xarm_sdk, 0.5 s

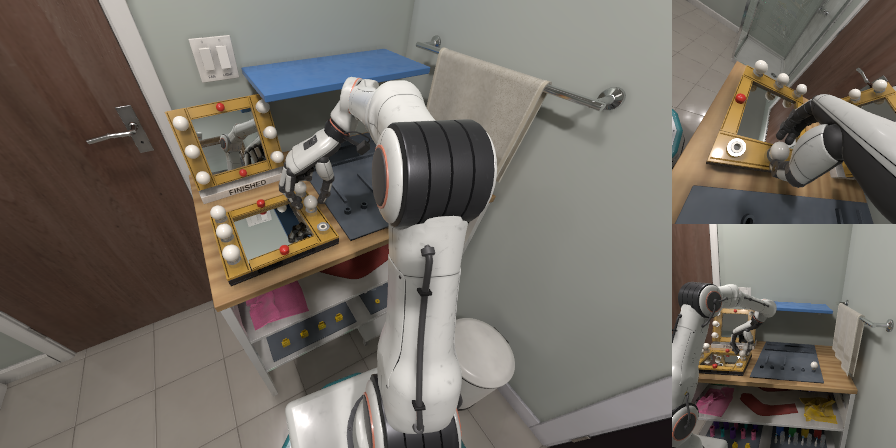R 603 -2 89, 1 -1 -100, 17 98 -1, 41, tips 22 36 176, 33 98 178, 9 99 177, -14 57 93, -30 56 84. Base. Head -20 45. Camera 18 129 584, 67 -24 -71, -34 -94 0
arm.set_servo_cartesian([602.7, -2.2, 88.7, -179.7, 0.8, 170.0])
arm.set_gripper_position(258)
arm.move_thumb(21.6, 35.9, 176.1)
arm.move_index(33.3, 97.9, 177.7)
arm.move_middle(8.9, 99.2, 177.1)
arm.move_ring(-13.7, 57.1, 93.1)
arm.move_little(-30.0, 55.5, 83.7)
base.move(0.0, 0.0, 0.0)
head.move(-19.6, 44.9)

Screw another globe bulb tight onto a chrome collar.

arm.set_servo_cartesian([602.6, -2.0, 87.1, -180.1, -0.4, 179.0])
arm.set_gripper_position(105)
arm.move_thumb(22.3, 52.1, 172.9)
arm.move_index(32.6, 89.1, 176.2)
arm.move_middle(8.9, 91.2, 175.3)
arm.move_ring(-14.3, 57.0, 89.9)
arm.move_little(-29.6, 55.5, 81.1)
base.move(0.1, 0.0, 0.0)
head.move(-19.5, 44.9)
